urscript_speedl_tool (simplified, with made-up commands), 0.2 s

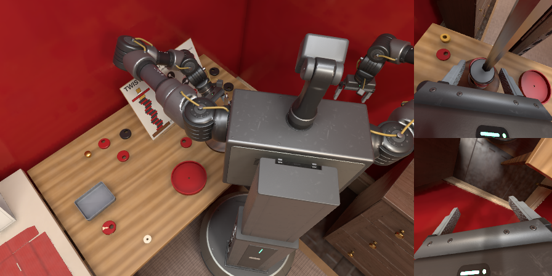R 629 1023 816, 0 100 0, -99 0 16, 110. L 68 1040 745, 58 67 -47, -63 0 -78, 76. Base. Camera 1210, -1 86 51, 100 1 0

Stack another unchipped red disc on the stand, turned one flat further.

right: speedl(in_tool([0.000, 0.000, 0.000, 0.00, 0.00, 0.00]), a=5)
right: rq_move(0)
left: speedl(in_tool([-0.002, 0.000, -0.068, 0.03, 0.00, -0.03]), a=5)
left: rq_move(78)
set_base([0.000, 0.000, 0.00])
